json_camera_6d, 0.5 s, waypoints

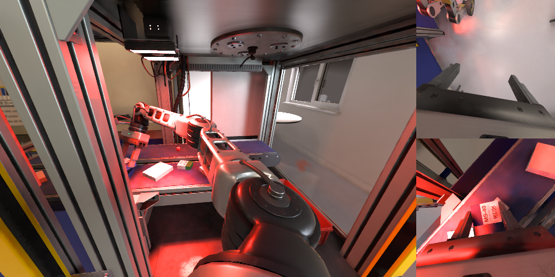R -315 89 534, -27 96 -12, -87 -18 46, 59. L -406 280 -359, 0 93 36, -34 34 -88, 110. Base. Head -70 21. Camera 1241, 0 -93 -36
{"right": {"position": [-0.315, 0.089, 0.534], "rotation": [-0.420, -0.231, -0.878, -0.867, -0.184, 0.463], "gripper": 0.059}, "left": {"position": [-0.406, 0.280, -0.359], "rotation": [0.940, 0.126, -0.316, -0.340, 0.341, -0.876], "gripper": 0.110}, "base": [0.000, 0.000, 0.000], "head": [-1.222, 0.368]}

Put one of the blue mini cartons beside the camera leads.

{"right": {"position": [-0.138, 0.064, 0.583], "rotation": [-0.200, -0.201, -0.959, -0.972, -0.085, 0.221], "gripper": 0.052}, "left": {"position": [-0.406, 0.280, -0.359], "rotation": [0.940, 0.126, -0.316, -0.340, 0.340, -0.877], "gripper": 0.110}, "base": [0.000, 0.000, 0.000], "head": [-1.221, 0.368]}
